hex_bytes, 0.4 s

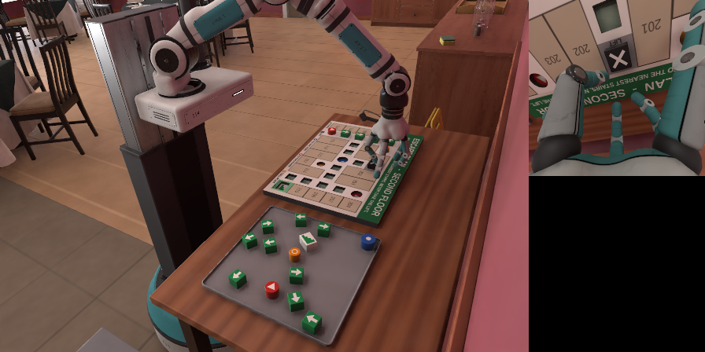R 328 625 984, 0 100 0, 98 0 -21, 49, tips 0 -32 147, 113 -37 129, 19 26 146, -19 26 147, -112 -36 130. Base. Camera 689, -5 55 83, 100 9 0

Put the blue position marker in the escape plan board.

2656EC8048087FE609B128008008008008008008008008008008008007F48037F5800800800
